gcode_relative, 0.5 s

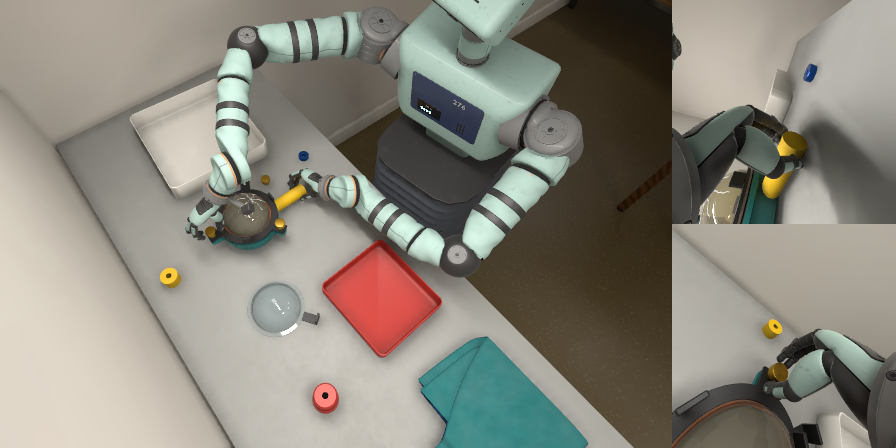R 657 -255 89, 0 2 -100, 93 -37 -1, 32, tips 13 18 105, 18 62 106, 3 63 105. L 406 -215 20, 36 -38 -85, 16 92 -35, 25, tips 13 -19 104, 18 -57 105, 4 -57 105. Base. Camera 810 274 979, -36 -32 -88, -67 74 1

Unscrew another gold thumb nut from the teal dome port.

T1 G91 G1 X0.7 Y-0.2 Z0.2 A0.1 B0.1 C-35.6 S32.7
T1 M100 (index) 0.0 -1.1 0.0
T2 G91 G1 X0.2 Y0.4 Z0.0 A0.0 B0.0 C0.0 S10.5
